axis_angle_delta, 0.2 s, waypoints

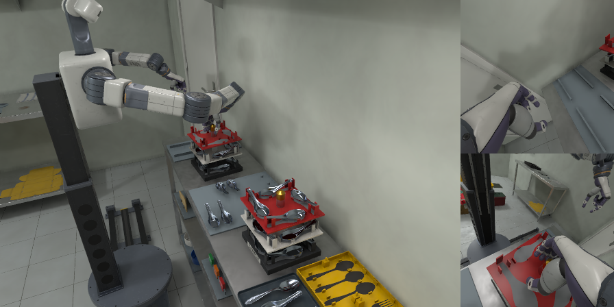R 505 -109 224, -22 -10 -97, -43 90 0, 46, tips 15 17 124, 21 77 125, 4 77 125, -12 81 122, -26 83 109. L 489 303 292, 0 1 -100, -100 0 0, 19, tips 15 -23 124, 15 -70 126, 6 -43 73, -10 -40 66, -21 -39 59. Base. Camera 8 -1467 847, 35 81 -46, 90 -42 -5

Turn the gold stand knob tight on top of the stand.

right position: 2.5 2.4 0.0; rotation: -0.12 -0.15 -0.98 0.5; gripper: 4.5; thumb: 0.0 0.0 0.0; index: 0.0 0.0 0.0; middle: 0.0 -0.1 0.0; ring: -0.1 -0.3 0.0; little: -0.3 -0.4 0.0
left position: 0.2 0.0 -0.1; rotation: 0.46 0.52 -0.72 0.2; gripper: 1.9; thumb: 0.0 0.0 0.0; index: 0.0 0.0 0.0; middle: 0.0 0.0 -0.1; ring: 0.0 0.0 0.0; little: 0.0 0.0 0.0
base: 0.0 0.0 0.0
